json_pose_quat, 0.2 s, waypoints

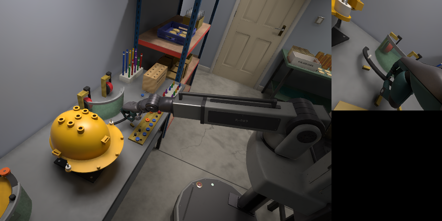R 747 33 65, 14 -3 -99, 98 -15 14, 0, tips 18 37 102, 18 60 105, 7 32 71, -8 28 67, -17 30 60. Base. Camera 395 671 782, 18 -74 -65, -91 -38 18
{"arm": {"position": [0.747, 0.033, 0.065], "rotation": [0.056, 0.758, 0.649, 0.044], "gripper": 0.000, "thumb": [0.018, 0.037, 0.102], "index": [0.018, 0.060, 0.105], "middle": [0.007, 0.032, 0.071], "ring": [-0.008, 0.028, 0.067], "little": [-0.017, 0.030, 0.060]}, "base": [0.000, 0.000, 0.000]}

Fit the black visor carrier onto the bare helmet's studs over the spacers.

{"arm": {"position": [0.747, 0.034, 0.097], "thumb": [0.018, 0.041, 0.100], "index": [0.020, 0.052, 0.100], "ring": [-0.009, 0.029, 0.064], "little": [-0.016, 0.030, 0.062]}}
